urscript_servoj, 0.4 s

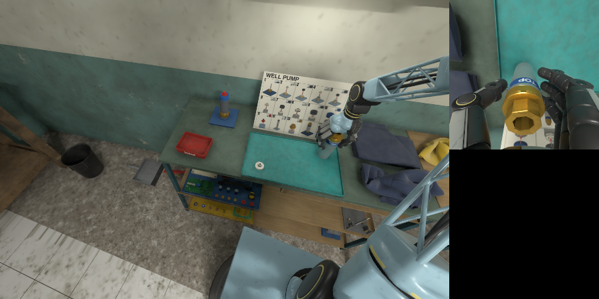R joints 24 35 28 106 -23 45 -82, 702 -27 103, 0 -1 -100, -15 99 -1, 67, tips 0 -46 175, 30 35 177, 0 44 178, -30 35 178. Torso joints 470. Camera 8 231 792, 55 22 -81, 37 -93 0
servoj([0.4176, 0.6074, 0.4944, 1.8484, -0.4020, 0.7840, -1.4312])
rq_move(143)
set_thumb([0.000, -0.046, 0.175])
set_index([0.030, 0.035, 0.177])
set_middle([0.000, 0.044, 0.178])
set_ring([-0.030, 0.035, 0.178])
set_torso([0.470])

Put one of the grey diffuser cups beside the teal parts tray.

servoj([0.4521, 0.5225, 0.5394, 1.8120, -0.3416, 0.8980, -1.4783])
rq_move(146)
set_thumb([0.000, -0.045, 0.175])
set_index([0.030, 0.043, 0.178])
set_middle([0.000, 0.043, 0.178])
set_ring([-0.030, 0.044, 0.178])
